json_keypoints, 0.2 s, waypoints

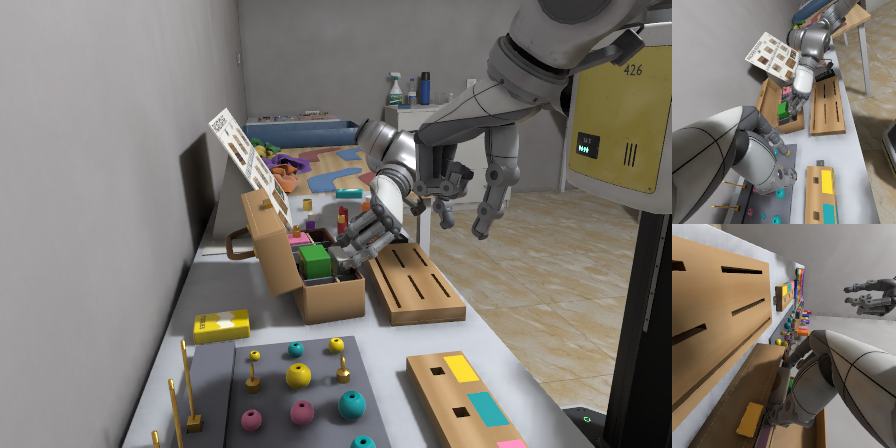R 593 40 73, 81 10 -58, -8 100 5, 36, tips 13 14 134, 16 85 135, 7 48 68, -11 46 60. L 504 288 204, 0 0 -100, -50 87 0, 13, tips 15 -30 134, 16 -71 136, 7 -47 79, -11 -43 71. Base. Camera 698 730 354, -13 -94 -31, -99 15 -3
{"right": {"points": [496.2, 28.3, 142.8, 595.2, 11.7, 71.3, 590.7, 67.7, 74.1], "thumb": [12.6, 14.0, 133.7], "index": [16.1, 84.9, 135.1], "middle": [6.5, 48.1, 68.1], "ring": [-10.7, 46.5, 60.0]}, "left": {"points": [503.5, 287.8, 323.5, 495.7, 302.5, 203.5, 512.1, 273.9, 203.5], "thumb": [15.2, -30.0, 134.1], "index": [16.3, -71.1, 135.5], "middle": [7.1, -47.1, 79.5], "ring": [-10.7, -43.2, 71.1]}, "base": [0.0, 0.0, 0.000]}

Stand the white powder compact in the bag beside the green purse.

{"right": {"points": [496.4, 28.2, 142.2, 595.3, 10.9, 70.5, 590.7, 68.3, 73.4], "thumb": [12.6, 13.0, 133.7], "index": [16.1, 86.1, 135.3], "middle": [6.5, 47.6, 68.5], "ring": [-10.7, 46.5, 59.9]}, "left": {"points": [503.7, 287.6, 323.6, 495.8, 302.5, 203.6, 512.3, 273.8, 203.5], "thumb": [14.9, -29.6, 134.1], "index": [16.0, -71.6, 135.4], "middle": [7.1, -47.2, 79.7], "ring": [-11.3, -43.1, 71.1]}}
